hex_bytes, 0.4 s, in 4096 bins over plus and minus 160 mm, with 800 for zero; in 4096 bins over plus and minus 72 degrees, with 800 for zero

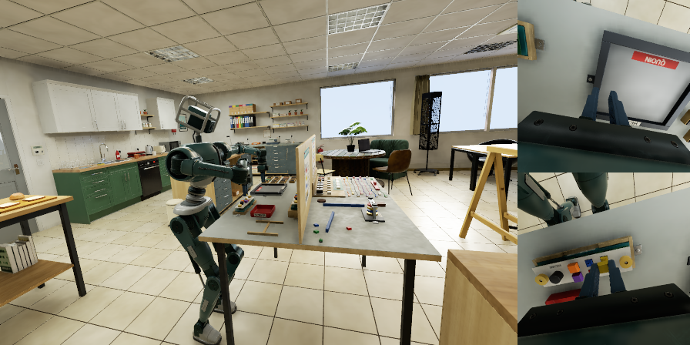R -114 412 1459, 0 100 -1, 29 1 96, 18. L 9 379 1681, 0 100 0, 29 0 96, 19. Base. Camera 492, -1 19 98, 100 7 0

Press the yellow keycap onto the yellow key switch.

8088198BB800800800FFF800800800800800800D3D800800800
